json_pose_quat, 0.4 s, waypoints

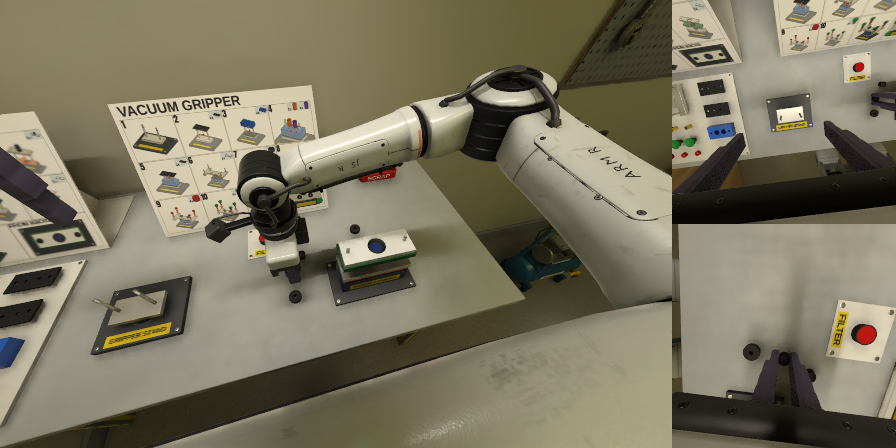R 386 16 836, 0 0 -100, 100 -1 0, 17. L 401 331 1083, 0 0 -100, 0 -100 0, 128. Base. Head -14 51. Camera 144 -19 1286, 61 -15 -78, -24 -97 0
{"right": {"position": [0.386, 0.016, 0.836], "rotation": [0.000, -0.710, -0.704, 0.003], "gripper": 0.017}, "left": {"position": [0.401, 0.331, 1.083], "rotation": [0.000, -1.000, 0.000, 0.000], "gripper": 0.128}, "base": [0.000, 0.000, 0.000], "head": [-0.247, 0.890]}

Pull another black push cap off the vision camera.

{"right": {"position": [0.386, 0.016, 0.833], "rotation": [0.000, -0.710, -0.704, 0.002], "gripper": 0.034}, "head": [-0.247, 0.887]}
